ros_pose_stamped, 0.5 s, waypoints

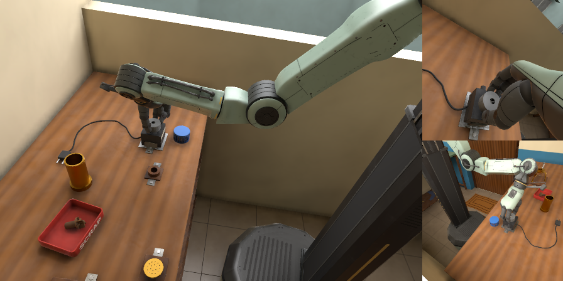R 657 -11 82, 0 0 -100, -13 -99 0, 39, tips 18 26 149, 31 85 150, 8 84 150, -14 52 67. Camera 332 671 704, 13 -73 -67, -95 -28 11
pose: {position: {x: 0.6573, y: -0.0105, z: 0.0821}, orientation: {x: 0.998, y: -0.065, z: 0.001, w: 0.001}}
gripper: {position: 0.0390}
thumb: {thumb_x: 0.0182, thumb_y: 0.0264, thumb_z: 0.1485}
index: {index_x: 0.0307, index_y: 0.0847, index_z: 0.1499}
middle: {middle_x: 0.0076, middle_y: 0.0844, middle_z: 0.1499}
ring: {ring_x: -0.0142, ring_y: 0.0521, ring_z: 0.0671}

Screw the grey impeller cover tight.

pose: {position: {x: 0.6580, y: -0.0102, z: 0.0828}, orientation: {x: 0.999, y: -0.054, z: 0.000, w: -0.001}}
gripper: {position: 0.0413}
thumb: {thumb_x: 0.0183, thumb_y: 0.0252, thumb_z: 0.1486}
index: {index_x: 0.0308, index_y: 0.0859, index_z: 0.1499}
middle: {middle_x: 0.0076, middle_y: 0.0856, middle_z: 0.1499}
ring: {ring_x: -0.0143, ring_y: 0.0522, ring_z: 0.0671}
